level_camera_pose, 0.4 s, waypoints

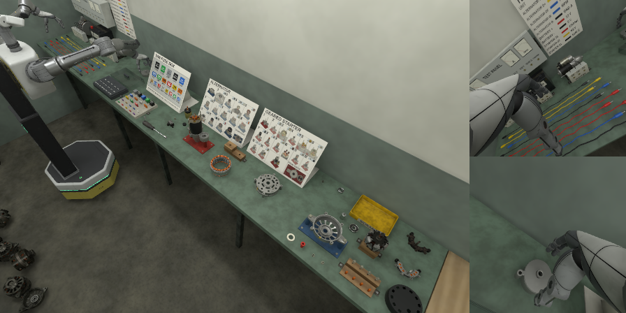R -735 1190 2005, 0 100 0, 68 0 73, 92, tips 10 -3 134, 26 105 136, 7 105 135, -11 44 72. L -1429 949 2160, 0 100 0, -67 0 -74, 104, tips 9 10 133, 25 -112 135, 6 -113 135, -11 -113 131. Base. Camera 1254, 1 76 66, 100 -2 0
R316797751500600500568500573092t500500500i500500500m500500500r500500500 L143737790500600500433500426104t500500500i500500500m500500500r500500500 B500500500

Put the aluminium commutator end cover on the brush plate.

R316807751500600500568500574091m500499500
